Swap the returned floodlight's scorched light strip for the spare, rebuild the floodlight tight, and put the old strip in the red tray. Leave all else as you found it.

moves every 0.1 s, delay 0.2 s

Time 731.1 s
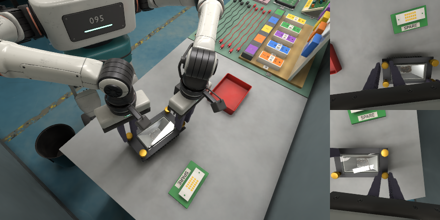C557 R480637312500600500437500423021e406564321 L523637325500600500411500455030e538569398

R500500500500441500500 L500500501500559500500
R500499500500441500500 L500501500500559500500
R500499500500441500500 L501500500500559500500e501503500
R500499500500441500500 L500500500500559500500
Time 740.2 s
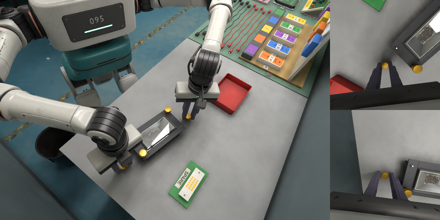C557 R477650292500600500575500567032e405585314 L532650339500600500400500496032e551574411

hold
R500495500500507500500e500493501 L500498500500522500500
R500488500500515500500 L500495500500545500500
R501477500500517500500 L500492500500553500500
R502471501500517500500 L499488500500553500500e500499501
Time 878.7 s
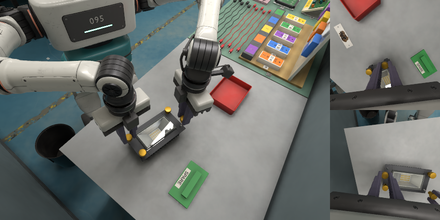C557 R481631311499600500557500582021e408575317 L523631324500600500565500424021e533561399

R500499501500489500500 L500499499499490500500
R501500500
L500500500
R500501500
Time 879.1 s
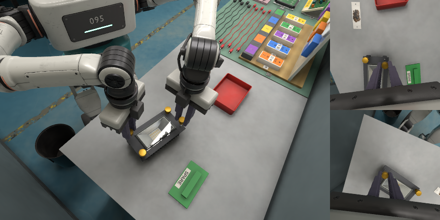C557 R481630312499600500541500591021e408575317 L523630324500600499577499436021e532560399

R498504501 L501503501
R497507502 L502507502501500500500
R497510502500500499500 L502510503
R498511501 L502512502
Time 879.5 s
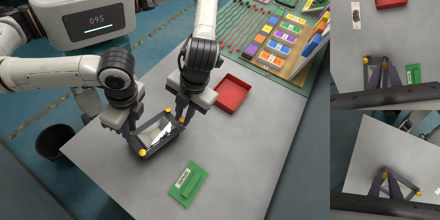C557 R481632312499600500541500591021e407576317 L523632324500600500577500436021e532561399

R499511500 L501511501
R500509500 L501510501
R500507500 L500507500
R500504500 L500504500e499498500
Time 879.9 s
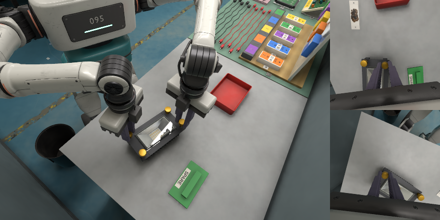C557 R480636312500600500541499591021e406578316 L523636325500600500577500436021e534562399

hold
hold
R500502500
hold
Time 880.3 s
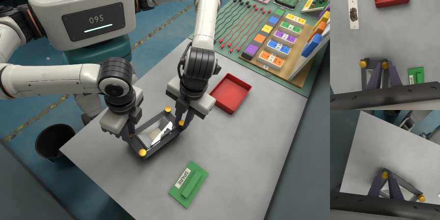C557 R480637312500600500541500591021e406578316 L523637325500600500577500436021e533562399

L500501500500504500500
L500501500500525500500
L500501500500547500500
L500501500500557500500
L500501500500559500500
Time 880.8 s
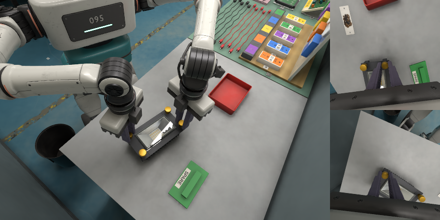C557 R480637312500600500541500591021e406578316 L523637325500600500549500413021e535563399

L500501500500558501500
L500501500500558501500
L500501500500559500500
L500501500500559500500
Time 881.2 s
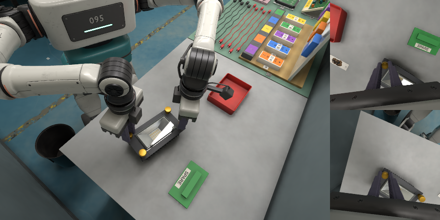C557 R480637312500600500541500591021e406578316 L523637325500600500463500407021e537568398

L500501500500559500500e502505500
L500501500500559500500
L500501500500559500500
L500501500500559500500
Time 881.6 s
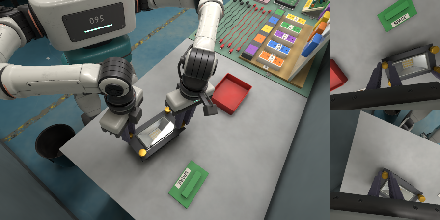C557 R480637312500600500541500591021e406578316 L523637325500600500404500471021e538570398

L500501500500559500500
L500501500500559500500
L500501500500559500500
L500501500500559500500e501503499
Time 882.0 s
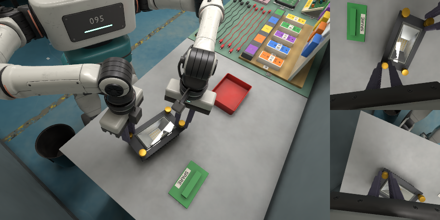C557 R480637312500600500541500591021e406578316 L523637325500600500418500557021e540574398

L500501500500559500500
L500501500500559500500
L500501500500559500500
L500501500500558500500
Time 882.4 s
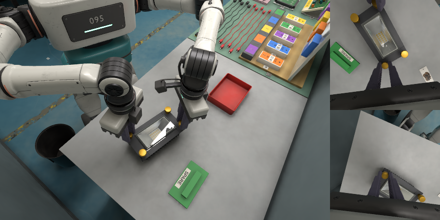C557 R480637312500600500541500591021e405578316 L523637325500600500493500600021e540576398

L500501500500558500500
L500501500500559500500
L500501500500559500500e500502499
L500501500500555500510
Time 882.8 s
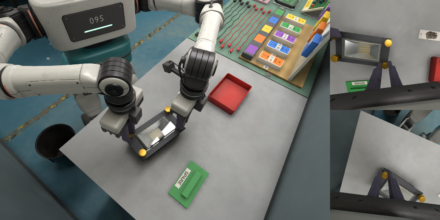C557 R480637312500600500541500591021e405578316 L523637325500600500573500568021e541578397

L500501500500538500509
R500502500500504500500 L500501500500514500500
R500502500500525500500 L500500499500481500500
R500502500500547500500e500492502 L500500499500454500500
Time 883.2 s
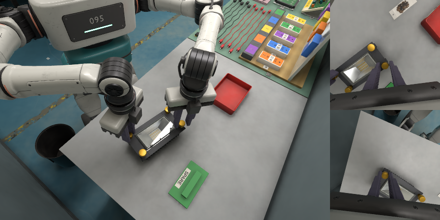C557 R480637312500600500543500590021e405578316 L523638325500600500598500519030e541579397

R500502500500557500500 L500500500500443500500
R500502500500559500500 L500500500500441500500
R500502500500559500500 L500500500500441500500
R500502500500559500500 L500500500500441500500e499492502
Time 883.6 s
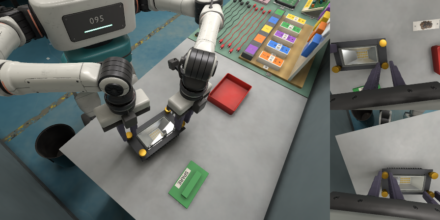C557 R480637312500600500594500533021e405575316 L523638325500600500556500583030e541578397

R500502500500559500500 L500500499500441500500
R500502500500560500500 L500500499500442500500
R500502500500560500500e500491503 L500500500500442500500
R500502500500559500500 L500500500500441500500
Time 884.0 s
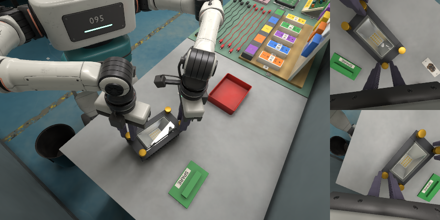C557 R480637312500600500585500447021e405573317 L523638325500600500470500596030e540575398

R500502500500559500500 L500500500500441500500
R500502500500559500500 L500500500500441500500
R500502500500559500500e500491504 L500500500500441500500
R500502500500559500500 L500500499500441500500e496491501
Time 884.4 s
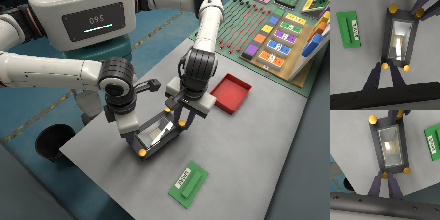C557 R480637312500600500512500401021e405569319 L523638325500600500407500536030e540573398

R500502500500560500500 L500500499500442500500
R500502500500560500500 L500500500500442500500
R500502500500559500500 L500501500500441500500
R500502500500559500500e502488506 L500500500500441500500
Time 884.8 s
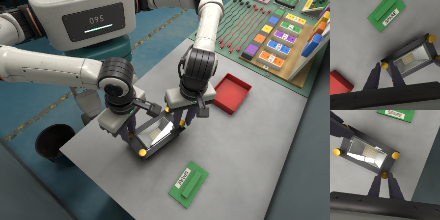C557 R480637312500600500429500429021e406565320 L523637325500600500413500450030e538570398

R500502500500559500500 L500500500500441500500
R500502500500559500500 L500500500500441500500
R500502500500559500500 L500501500501442500500
R500502500500559500500 L500500499500442500500e493490500
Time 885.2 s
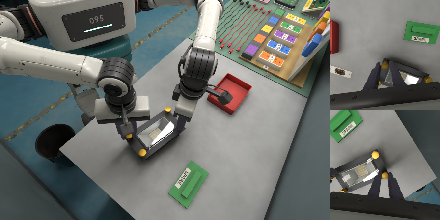C557 R480637312500600500401500510021e406561323 L523638325500600500485500401030e537567399

R500502500500560500500 L500500499500441500500
R500503500500556500510e506487510 L500500500500444500470
R500502500500538500509 L501500500500463500500
R500502500500518501500 L500500500500483500500
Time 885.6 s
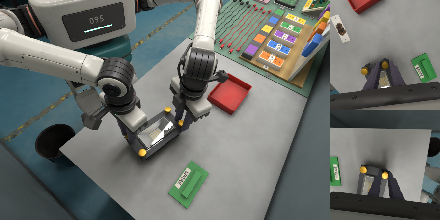C557 R480637312501600500444500583021e408556327 L523638325500600500566500425030e534563399

R500502500500506501500 L500500500501494500500
hold
L500500500500500500500
hold
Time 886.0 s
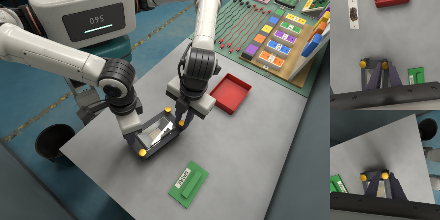C557 R480638312500600500459500591030e409555328 L523637325500600500577500437021e534562399

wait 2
R500500500500475499500 L500500500500525500500
R500500500500450499500 L500501500500550500500
R500501500500442500500 L500501500500558500500
R500501500500442501500 L500500500500559500500
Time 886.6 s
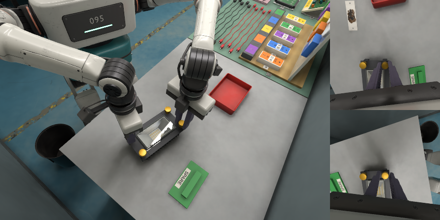C557 R480637312501600500428500570030e407557326 L523638325500600500549500413021e535564399

R500500499500442500500 L500501500500559500500
R500500500500441499500 L500501500500558501500
R500500501500441500500 L500501500500558501500
R500500500500442500500e499508496 L500500500500559500500e502505499
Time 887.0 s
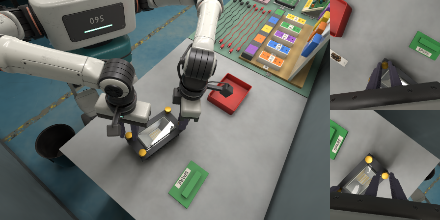C557 R480638312500600500400500499030e406562322 L523638325500600500473500404021e537568398

R500500499500442500500 L500500500500559500500
R500500500500441500500 L500501500500559500500
R500500500500441500500 L500500500500559500500
R500500500500441500500 L500500500500559500500
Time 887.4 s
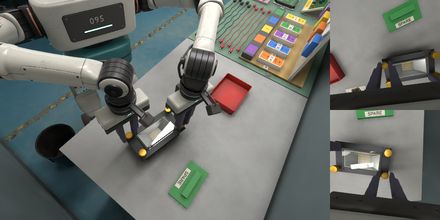C557 R480638312500600500438500422030e406567320 L523638325500600500408500460021e539571398

R500500500500441500500e499506497 L500500500500559500500
R500500500500441500500 L500501500500559500500
R500500500500441500500 L500501500500559500500
R500501500500442500500 L500501500500559500500
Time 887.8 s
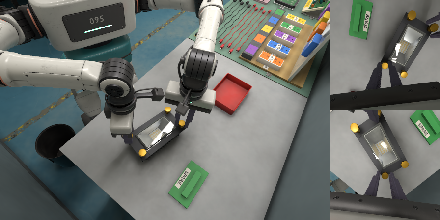C557 R480637312500600500523500403030e405570318 L523638325500600500412500547021e540574398

R500500500500442500500 L500501500500559500500e501503500
R500500500500441500500 L500500500500559500500
R500500500500441500500 L500501500500559500500
R500500500500441500500e501504499 L500501500500558500500
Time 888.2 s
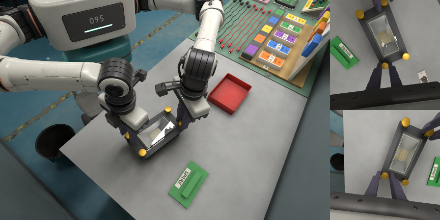C557 R480638312500600500590500457030e405574317 L523638325500600500482500598021e540576398

R500500500500441500500 L500501500500558500500
R500500500500442500500 L500500500500559500500
R500501500500442501500 L500500500500559500500
R500500500499445500470 L500501500500555500510e500501499
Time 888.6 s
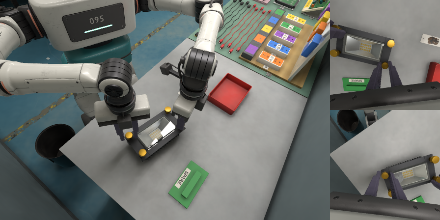C557 R480638312501600500585499553030e405577316 L523638325500600500573500568021e541578397

R500500500500462500500 L500500500500538500509
R500500500500486500500 L500500500500514500500
R500501500500519500500 L500500500500481500500
R500501500500546500500e500492502 L500500500500454500500
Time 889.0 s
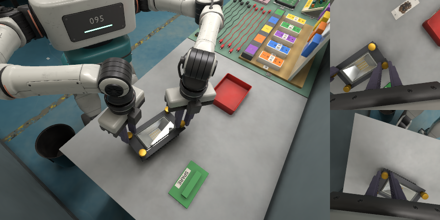C557 R480637312500600500544500590021e405579316 L523638325500600500598500519021e541579397

R500501500500557500500 L500500500500443500500
R500501500500559500500 L500500500500441500500
R500501500500559500500 L500500499500441500500
R500501500500559500500 L500500499500442500500
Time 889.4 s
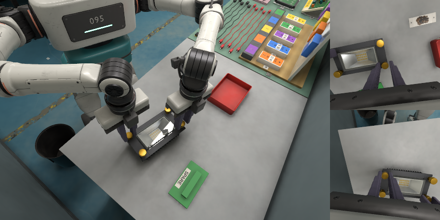C557 R480637312500600500595500532021e405576316 L523638325500600500556500583030e541578397

R500501500500559500500 L499500500500442500500e498492501
R500501500500558500500 L499500500500441500500
R500501500500558500500 L500500500500441500500
R500501500500559500500e500491503 L501500500499441500500
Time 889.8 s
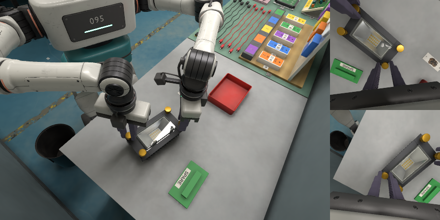C557 R480638312500600500590500456021e405573317 L523638325500600500482500598030e540575397

R500501500500559500500 L500500500499441500500
R500501500500559500500 L500500500500441500500
R500501500500559500500 L500501499500441500500
R500501500500559500500e500490505 L500500500500441500500
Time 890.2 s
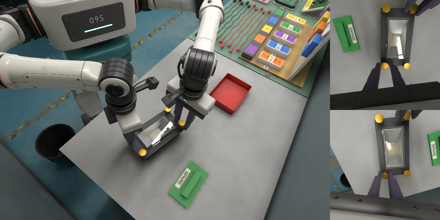C557 R480638312500600500522500402021e406570318 L523638325500600500412500547030e539573398

R500501500500559500500 L500500500500442500500
R500501500500559500500 L500500500500442500500e497491502
R500501500500558500500 L500500500500441500500
R500501501500558500500 L500500500500441500500
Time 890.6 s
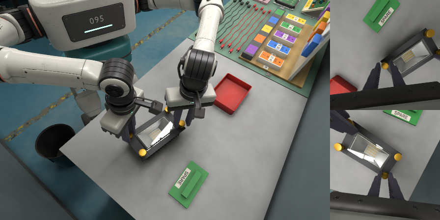C557 R480638312500600500437500422021e406566320 L523638325500600500408500461030e538570398

R500501501500559500500 L500500500500441500500
R500501501500559500500e502488507 L500499500500441500500
R500501501500559500500 L500500500500442500500
R500501501500559500500 L500500500500442500500
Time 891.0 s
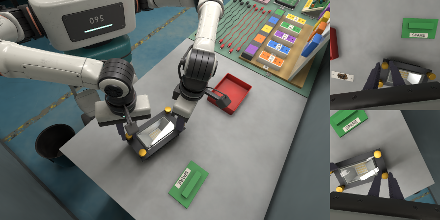C557 R480638312500600500400500500021e406561323 L523638325500600500474500403030e537567399

R500501501500558500500 L500500500500441500500e493489501
R500501501500555500510 L500500500500444500470
R500501501500537500509 L500500499500463500500
R500501500500517500500 L500500500500483500500
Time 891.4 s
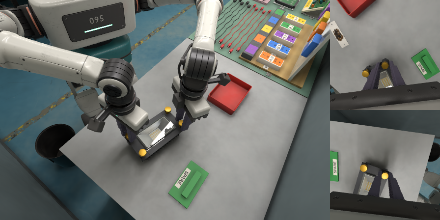C557 R480638312500600500437500577021e407557326 L523638325500600500558500419030e534563399

R500501500500506500500 L500500500500494500500
R501500500
hold
hold
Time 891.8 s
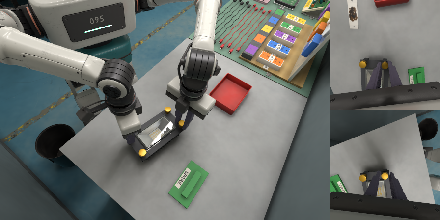C557 R480638312500600500459500591030e408556327 L523638325500600500577500437021e534563399

hold
hold
R500500500500475500500e499502498 L500500500500525500500
R500500500500450500500 L500500500500550500500
R500500500500442500500 L500500500500558500500
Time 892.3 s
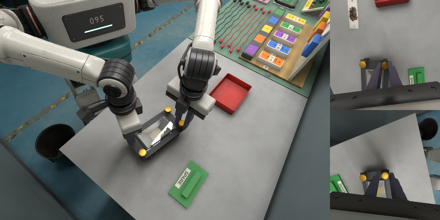C557 R480638312500600500445500584030e408556326 L523638325500600500567500425021e534563399

R499500500500442500500 L500500500500558500500
R499500500500442500500 L500500500500559500500
R500500500500441500500 L500500500500559500500
R500500500500441500500 L500500500500559500500
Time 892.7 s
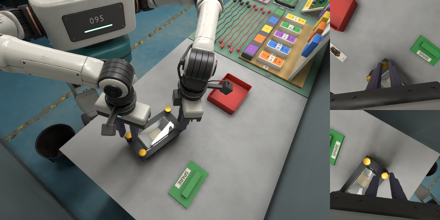C557 R480638312500600500401500511030e406561323 L523638325500600500484500401021e537567398

R500500500500441500500e498508496 L500500500500559500500
R500500500500441500500 L500500500500558500500
R500500500500441500500 L500500500500558500500e501504498
R500500500500442500500 L500500500500559500500
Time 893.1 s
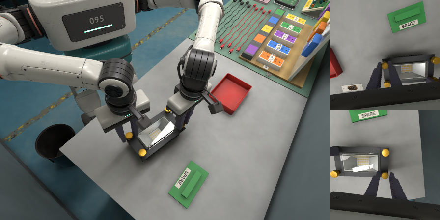C557 R480638312500600500430500429030e406566320 L523638325500600500413500450021e539571398

R500501500500442500500 L500500500500559500500
R500500500500441500500 L500500500500559500500
R500500500500441500500e499507497 L500500500500559500500
R500500500500441500500 L500500500500559500500
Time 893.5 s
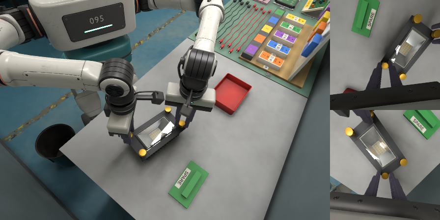C557 R480638312500600500512500401030e405570318 L523638325500600500407500537021e540573398

R500500500500441500500 L499500500500559500500
R500500500500442500500 L499500500500559500500
R500500500500442500500 L499500500500559500500
R500500500500441500500e501504499 L499500500500559500500e500502499
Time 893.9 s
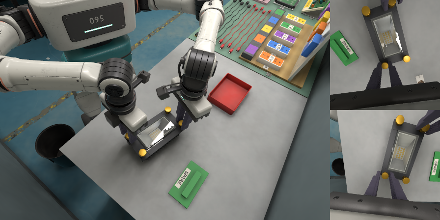C557 R480638312501600500590499456030e405574317 L523638325500600500482500598021e541576398

R500500500500441501500 L499500500500559500500
R500500500500441500500 L499500500500559500500
R500500500500441500500 L499500500500559500500
R499500500500441500500 L499500500500559500500
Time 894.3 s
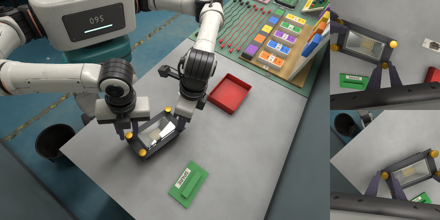C557 R480638312500600500594500533030e405576316 L523638325500600500557500582021e541578398

R500500500500445500470 L500500500501555500510
R500500500500463500500 L500500500501537500509
R500500500500487500500 L500500500500513500500
R500500500499519500500e500494501 L500500500500481500500
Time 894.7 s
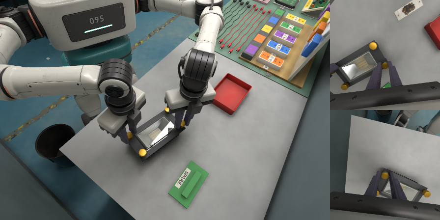C557 R480638312500600500546499589022e405579315 L523638325500600500598500521031e541580397

R500500500500546500500 L500500500500455500500
R500500500500557500500 L500500500500443500500
R500500500500558500500 L500500500500441500500e499493502
R500500500500559500500 L500499500500441500500
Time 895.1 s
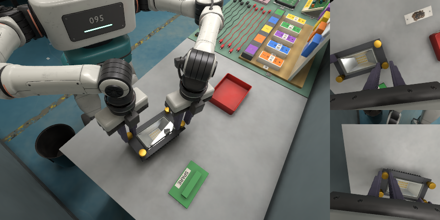C557 R480638312500600500585500553021e405577316 L523638325500600500573500568030e541579397

R500500500500559500500e501491503 L500500500500441500500
R500500500500559500500 L500500500500441500500
R500500500500559500500 L500500500500441500500
R500500500500559500500 L500500500500442500500
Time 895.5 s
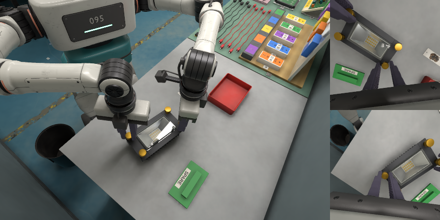C557 R480638312500600500594500466021e405574317 L523638325500600500492500600030e540576397

R500500500500559500500 L500500500500442500500
R500500500500558500500e500490503 L500500500500441500500e498492502
R500500500500558500500 L500500500500441500500
R500500500500559500500 L500500500500441500500
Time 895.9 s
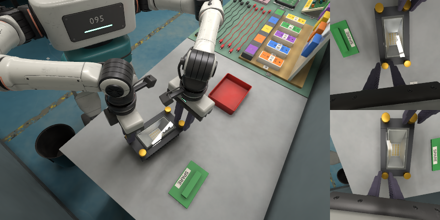C557 R480638312500600500533500406021e405571318 L523638325500600500417500556030e540574398

R500500500500559500500 L500500500500441500500
R500500500500559500500 L500500500500441500500
R500500500500559500500e501489505 L500500500500441500500
R500500500500559500500 L500500500500442500500
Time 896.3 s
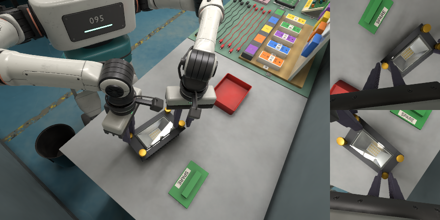C557 R480638312500600500447500415021e406568319 L523638325500600500404500470030e539572398

R500500500500559500500 L500500500500442500500e496490502
R500500500500559500500 L500500500500441499500
R500500500500558500500 L500499500500441499500
R500500500500558500500e502487508 L500500500500441500500
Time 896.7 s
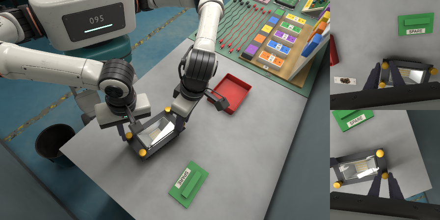C557 R480638312500600500401500489021e406563322 L523638325500600500463500407030e537568398

R500500501500559500500 L500500500500441500500
R500500501499559500500 L500500500500442500500
R500500501500555500510 L500500500500445500470
R500500500500537500509 L500500500500463500500
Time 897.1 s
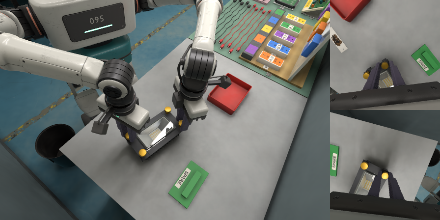C557 R480638312500600500437500577021e407558325 L523638325500600500558500419030e535565399

R500500500500518500500 L500500500500483500500
L500500500500494500500
R500500500500501500500
hold
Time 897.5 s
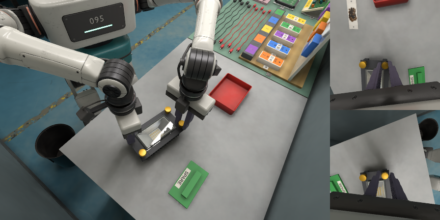C557 R480638312500600500459500591030e408556327 L523638325500600500577500436021e534563399

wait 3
R500500500500475500500 L500500500500525500500
R500500500500450500500 L500500500500550500500
R500500500500442500500 L500500500500558500500
R500500500500442500500 L500500500500558500500e504505500
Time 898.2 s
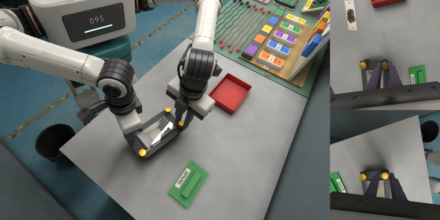C557 R480638312500600500437500577030e407558325 L523638325500600500558500418021e536565399

R500500499500442500500 L500500500500558500500
R500500499500441500500 L500500500500559500500
R500501500500441500500e498508496 L500500500500559500500
R500500500499441500500 L500500500500559500500
